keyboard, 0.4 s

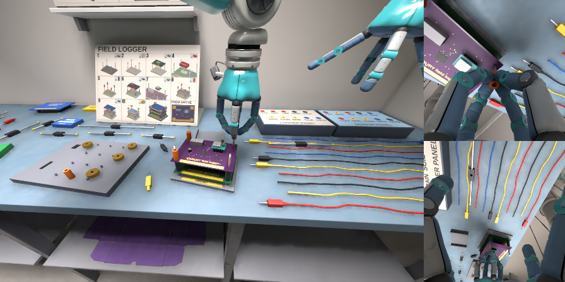R 303 62 304, -13 99 -1, -58 -9 -81, 116, tips 0 -65 123, 95 0 110, 0 65 123, -96 0 108. L 53 161 282, 0 100 1, 25 0 97, 6, tips 0 9 123, 10 0 123, 0 -10 122, -10 0 123. Base. Head 0 34. Camera 267, 0 57 82, 100 0 0

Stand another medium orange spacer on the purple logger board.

R> x1 L> f20 x6 thumb 0 6 3 index 11 -1 7 middle 1 -10 7 ring -11 -1 7
